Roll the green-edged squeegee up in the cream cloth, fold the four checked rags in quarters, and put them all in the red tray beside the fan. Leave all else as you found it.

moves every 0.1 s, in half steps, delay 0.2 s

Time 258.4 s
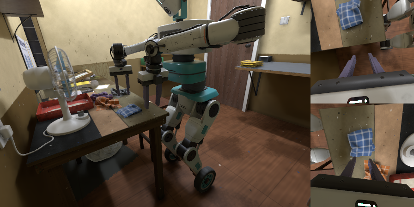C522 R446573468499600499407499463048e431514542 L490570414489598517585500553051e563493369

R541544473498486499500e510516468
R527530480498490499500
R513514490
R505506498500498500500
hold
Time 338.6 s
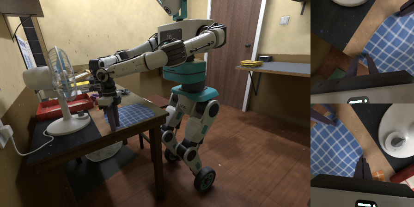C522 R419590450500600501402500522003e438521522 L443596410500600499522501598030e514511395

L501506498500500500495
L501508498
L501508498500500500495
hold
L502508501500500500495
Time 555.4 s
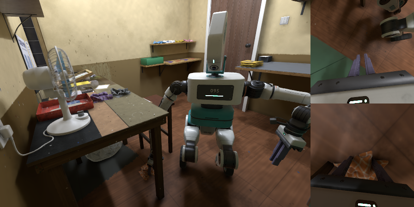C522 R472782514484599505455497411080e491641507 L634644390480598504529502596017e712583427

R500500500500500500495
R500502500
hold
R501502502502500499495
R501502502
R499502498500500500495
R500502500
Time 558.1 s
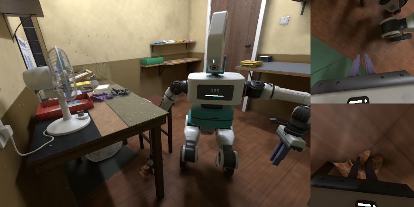C522 R471783514484598506455498411021e492642506 L634644390480598504529502596017e712583427

R503502501500500500495
hold
R503504501500500500496
hold
R503502501499500498497
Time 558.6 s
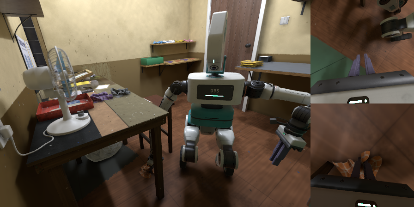C522 R471783514484598505455497411012e492642507 L634644390480598504529502596017e712583427

hold
hold
hold
R503502501502500499497
hold
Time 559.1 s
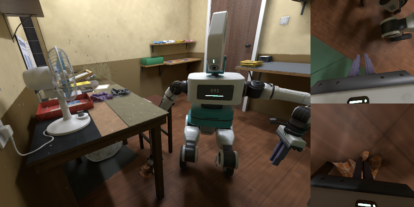C522 R471783514484599505455497411005e492642507 L634644390480598504529502596017e712583427

hold
R501502502500502500504
hold
R501502502500500500500
hold
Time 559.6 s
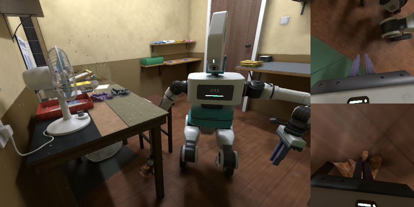C522 R471783514484599505455498411005e492642506 L634644390480598504529502596017e712583427

hold
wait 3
R501498502e506498499 L500494500
R501484502e506486499 L500482500e500480500
R501468502e504468500 L500466500e500466500
R500458500e500458500 L500458500e500458500
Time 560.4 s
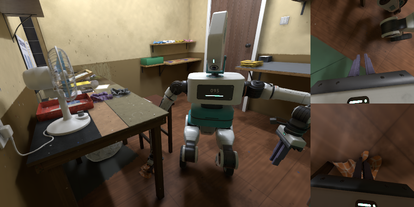C522 R471783514484599505455497411005e492642507 L634643390480598504529502596017e712583427

R500460500e503462501 L500462500e500460500
R500474500e504474500 L500474500e500472500
R503490501e502490499 Le500488500
hold
hold
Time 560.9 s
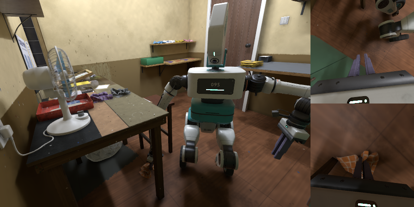C522 R471773514484599505455497411005e493633507 L634634390480598504529502596017e712573427

hold
hold
R513502498
R526504498
R541506497498500501500
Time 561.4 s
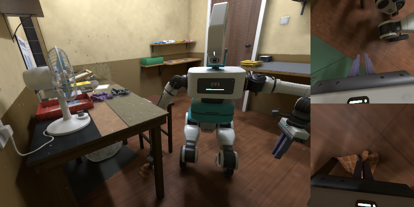C522 R472773514484599506455498411005e492632507 L634634390480598504529502596017e712573427

R550508497
R555508499497500499500
R555508499497500499500
R555508499
R556508501497500499500
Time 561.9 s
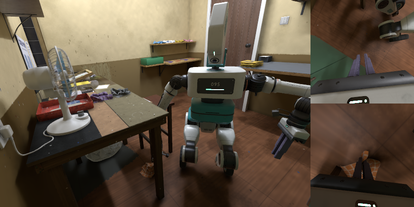C522 R484775513484599504455496411005e494633508 L634634390480598504529502596017e712573427

R554508500
R553510503499500498500
R541508502501500497500
R528504502
R514502502
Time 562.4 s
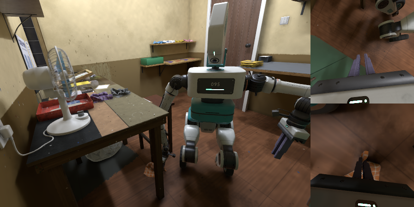C522 R499778513485599503454495411005e500636510 L634634390480598504529502596017e712573427

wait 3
R500500500
hold
R500496500e499496498 L500496500
R502488499e499488498 L500488500e500488500
R500478500e501478497 L500478500e500478500
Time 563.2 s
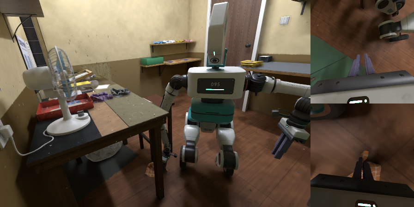C522 R502778514485599503454496411005e502637510 L634634390480598504529502596017e712573427

R499470498e502468499 L500470500e500470500
R499462498e500462500 L500464500e500462500
R500456500e494456501 L500456500e500458500
R500448500e481450503 L500448500e500458500
R500450500e483452502 L500450500e500458500
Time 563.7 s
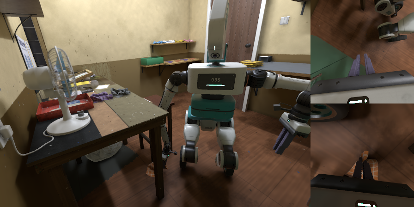C522 R502770513485599503454496411005e501630510 L634626390480598504529502596017e712566426

R500458500e496458500 L500458500e500460500
R498462501e502460499 L500462500e500462500
R500464500e504462500 L500464500e500460500
R500462500e500462500 L500462500e500460500
R500462500e500462500 L500462500e500462500
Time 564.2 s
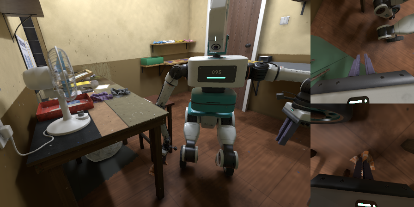C522 R502757514485599503454496411005e499618510 L634613390480598504529502596017e712555426

R499462498e502462499 L500462500e500462500
R500460500e500460500 L500460500e500462500
R500460500e500460500 L500460500e500460500
R500462500e503462501 L500462500e500460500
R500464500e504462500 L500464500e500462500
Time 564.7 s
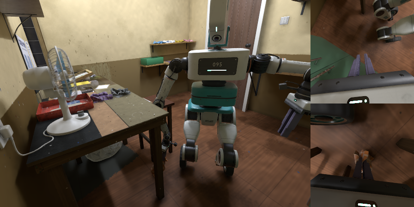C522 R502746513485599503454496411005e499607510 L634602390480598504529502596017e712544426

R500460500e500460500 L500460500e500462500
R500460500e500460500 L500460500e500460500
R500460500e498460501 L500460500e500460500
R500462500e500462500 L500462500e500460500
R500460500e500460500 L500460500e500460500
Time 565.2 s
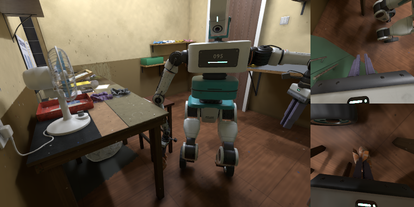C522 R502736513485599503454496411005e499596511 L634591390480598504529502596017e712533426

R500460500e500460500 L500460500e500460500
R500460500e500460500 L500462500e500462500
R500462500e502462499 L500462500e500462500
R500462500e502462499 L500462500e500460500
R500462500e502462499 L500462500e500460500
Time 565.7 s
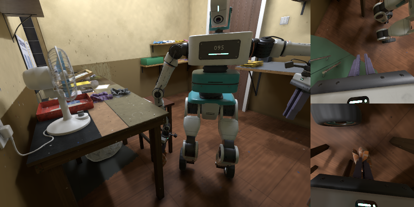C522 R502725513485599503454496411005e499585511 L634580390480598504529502596017e712522426

R500462500e502462499 L500462500e500460500
R500460500e500460500 L500460500e500462500
R500462500e504462500 L500462500e500462500
R500470500e517466498 L500470500e500462500
R502478499e519476497 L500480500e500468500
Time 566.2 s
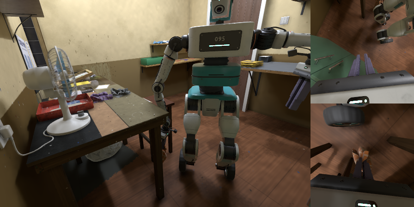C522 R502714513485599503454496411005e499574510 L634570390480598504529502596017e712511426

R500486500e508486498 L500488500e500482500
hold
hold
L500498500
hold
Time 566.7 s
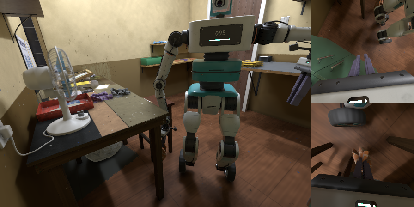C522 R502710513485599503454496411005e502569510 L634566390480598504529502596017e712505427

hold
hold
hold
hold
hold
hold
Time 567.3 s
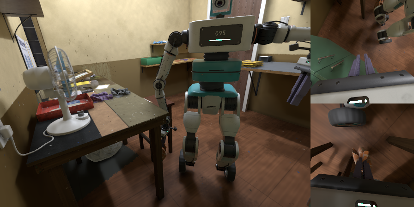C522 R502710513485599503454496411005e502569510 L634566390480598504529502596017e712505427

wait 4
R507486501499496498500
R514470502500494496500
R521454501499492494500
R526442503498490492500
R528436502498488492500
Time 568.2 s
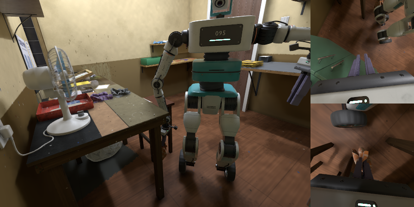C522 R503707514487599502456496410005e497566511 L634566390480598504529502596017e712505427

R523436502501490493500
R515434504501492493500
R508432503499492494500e450454503
R503432501499492494500
R501434502499492494500
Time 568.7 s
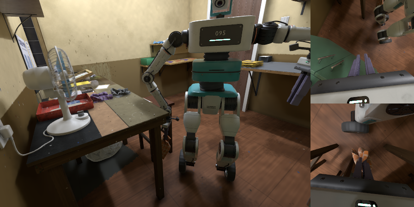C522 R510689514493600501464499407005e481555514 L634566390480598504529502596017e712505427

R502434504499492494500
R501434502499494494500
R503448501500494496500
R501466502
R501484502499498498500
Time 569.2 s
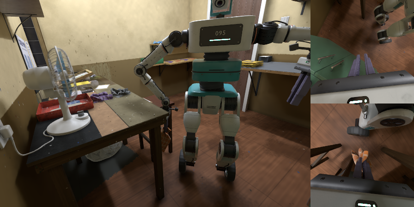C522 R510671515499600500471500404005e469541516 L634566390480598504529502596017e712505427

R500496500
hold
hold
hold
hold
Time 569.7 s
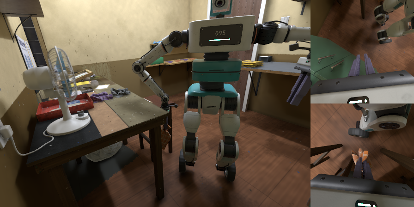C522 R511666515500600500473500404005e467537517 L634566390480598504529502596017e712505427

hold
hold
R499500498
R500500496 B498500500
R498500492 B496500500
R497498490 B494500500
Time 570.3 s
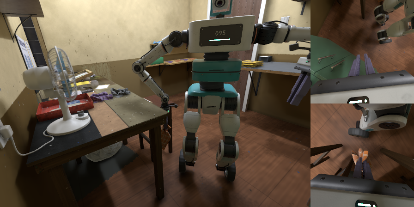C522 R510666515500600500473500404005e467537517 L634566390480598504529502596017e712505427

R495498487 B493500500
R495500485 B492500500
R495500482 B491500500
R495500480 B490500500
R494500479 B488500500
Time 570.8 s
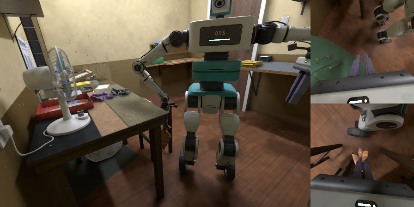C522 R510666515500600500473500404005e467537519 L635566393480598504529502596017e713505430

R493500477 B487500500
R494500474 B487500500
R493500472 B486500500
R493500472 B485500500
R492500471 B485500500
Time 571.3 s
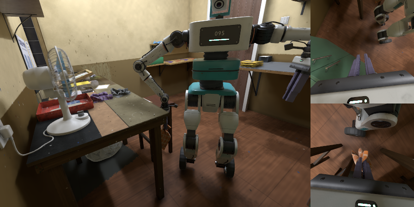C522 R510666515500600500473500404005e468537523 L637566400480598504529502596017e714505436

R492500471 B484500500
R493500468 B484500500
R493500468 B484500500
R491500469e497500477 B484500500
R491500469 B483500500
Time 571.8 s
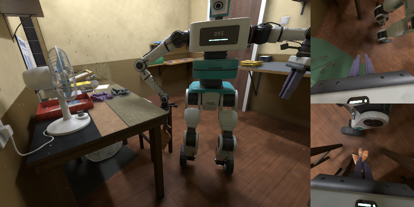C522 R511666515500600500473500404005e470536527 L639566408480598504529502596017e717505444

R491500469 B483500500
R491500469 B484500500
R491500469 B485500500
R492500471 B485500501
R493500472 B486500501
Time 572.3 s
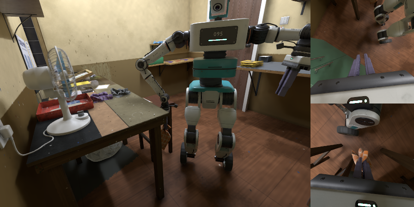C522 R510666515500600500473500404005e472536531 L641566417480598504529502596017e719505453

R495500476 B486500500
R493500477 B487500499
R494500479 B488500500
R495500480 B490500500
R495500480 B491500500
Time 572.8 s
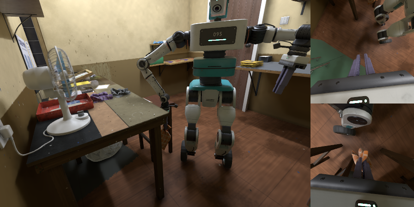C522 R511666515500600500473500404005e474536535 L643566424480598504529502596017e721505461

R496500484 B492500500
R498500487 B493500500
R496500488 B494500500
R496500491 B495500500
hold
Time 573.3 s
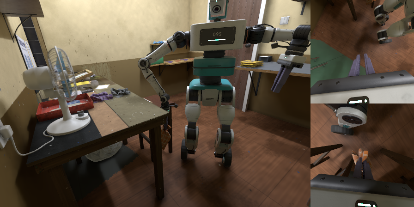C522 R511666515500600500473500404005e475536537 L645566429480598504529502596017e722505465

R499500498
R501500497
R500500496 B499500499
R501500497500498500500 L497500499 B499500497
R501500497 B500500496
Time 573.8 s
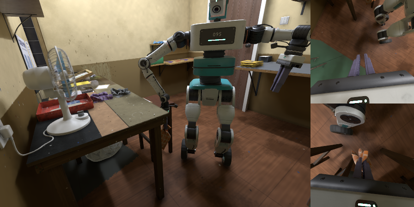C522 R511666515500600500473500404005e475536538 L645566430480598504529502596017e723505466

L496500497500502500500 B500500495
R502498495500498500500 L496500497 B500500494
R501498493 L496500500 B500500492
R502500490500498500500 L495500498 B500500491
R502502490500496500500 L495500498500502500500 B500500490
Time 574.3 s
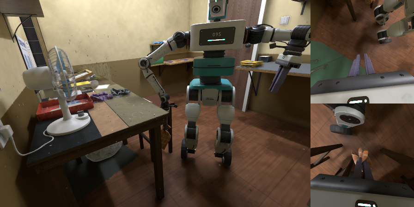C522 R510666515500600500472500404005e476536540 L643566429480598504531502595017e721505464

R503500489500496500500 L496500497 B500500489
R504500486500496500500 L496500497 B500500487
R506500485500494500500 L495500498 B500500486
R504500484500494500500 L496500500500502500500 B500500485
R503500482500494500500 L497500499 B500500485
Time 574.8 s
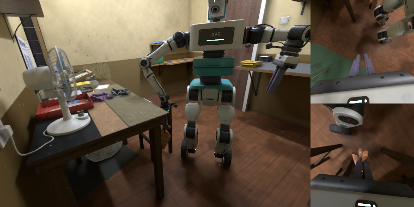C522 R510666516500600500471500404005e476537543 L637566427480598505536502593017e717506458

R504500479500494500500 L497500499 B500500484
R505500478500494500500 L497500499 B500500482
R505500478500494500500 L497500499 B500500481
R506500477500492500500 L496500498 B500500481
R507500475500492500500 L497500499500502500500 B500500480
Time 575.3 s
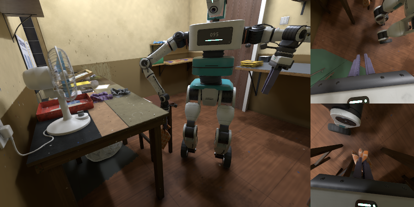C522 R510666517500600500471500404005e477538547 L629566425481598507543502590017e711506450

R507500475500492500500 L497500500 B500500479
R506500474500492500500 B500500479
R507500472500490500500 L497500500 B500500478
R506500472500490500500 L497500500 B500500477
R507500471500492500500 L497500500 B500500477
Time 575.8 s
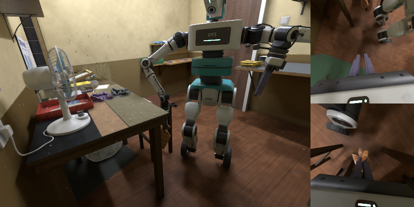C522 R510666517500600500470500405005e479539552 L619566424481598508550502586017e703506442

R508500469500492500500 L497500500 B500500477
R508498469500490500500 B500500476
R507498469500490500500 L497500500500502500500 B500500476
R508500468500490500500 B500500476
R508500468500490500500 B500500476
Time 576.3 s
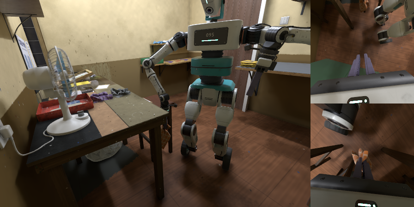C522 R510666517500600500470500405005e482541557 L608566423482598510558502582017e693506433

R507500467500490500500 B500500475
R508500469500490500500e505502466 B500500475
R508500467500490500500 B500500475
R508500467500490500500 L500500500 B500500476
R509500468500488500500 B500500476
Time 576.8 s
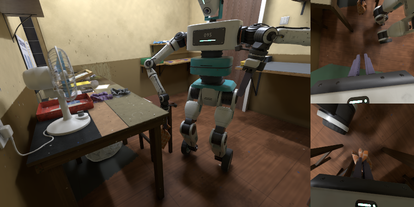C522 R510666518500600500470500405005e485542561 L597566423484598512566502575017e683507425

R509500466500488500500 B500500476
R506500467499490502500 B500500477
R509500469500490500500 L503500500 B500500477
R508500469500490500500 B500500477
R507500469500492500500 B500500478
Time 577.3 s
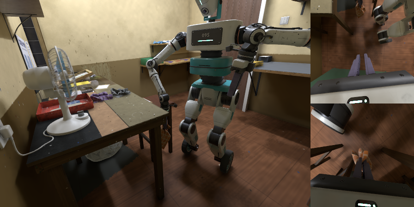C522 R510666517500600500471500404005e489543564 L587566424485598513573502569017e672506418

R509500470500492500500 L500500500500498500500 B500500479
R507498471500490500500 L503500499 B500500479
R506498471500490500500 B500500480
R505500473500492500500 B500500481
R506500474500492500500 L503500499 B500500481
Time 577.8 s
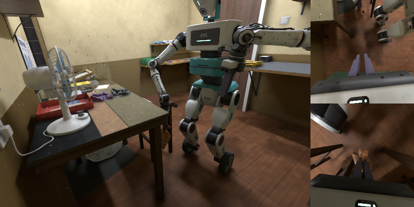C522 R510666517500600500471500404005e493544566 L578566426486598514578502563017e662506413

R508500474500492500500 B500500482
R507500474500492500500 L503500499 B500500483
R507500474499492502500 L503500499500498500500 B500500485
R505500478499492502500 L504500500 B500500486
R506500479500492500500 L505500498 B500500486
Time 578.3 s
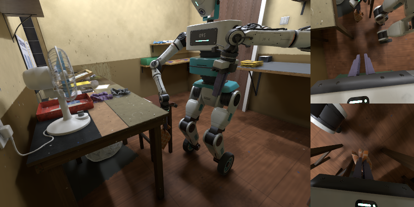C522 R510666516500600500472500404005e497546568 L570566428487598515582502557017e654506409

R504500482500494500500 B500500487
R504500482500494500500 L503500499 B500500489
R506500483500494500500 L504500500500498500500 B500500490
R505500485500496500500 L505500498 B500500491
R504500486500496500500 B500500492
